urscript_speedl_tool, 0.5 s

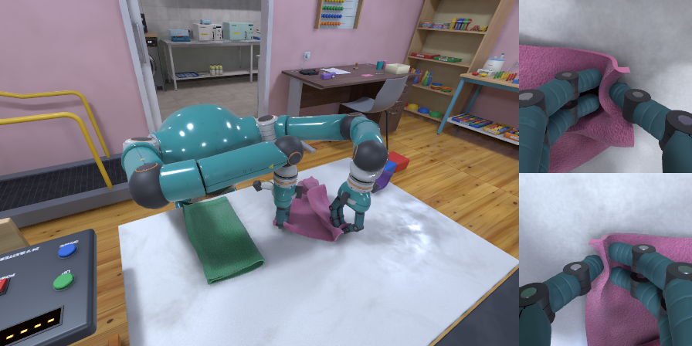R 78 501 510, 2 100 6, 21 -6 97, 3, tips 0 -10 146, 12 10 146, -12 10 146. L 251 500 497, -3 100 5, 46 6 -89, 6, tips 0 12 146, 12 -11 147, -12 -12 146. Base. Camera 1279, 2 55 83, 100 -3 0

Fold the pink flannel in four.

speedl(in_tool([-0.032, -0.051, -0.166, 0.29, -0.16, -0.57]), a=5) # right
rq_move(255) # right
set_thumb([0.000, 0.000, -0.001]) # right
set_index([0.000, -0.011, -0.001]) # right
set_middle([0.000, -0.012, 0.001]) # right
speedl(in_tool([0.038, 0.015, -0.161, -0.35, 0.03, 0.14]), a=5) # left
rq_move(255) # left
set_thumb([0.000, -0.013, 0.000]) # left
set_index([0.000, 0.014, -0.001]) # left
set_middle([0.000, 0.013, 0.000]) # left
set_base([0.000, 0.000, 0.000])
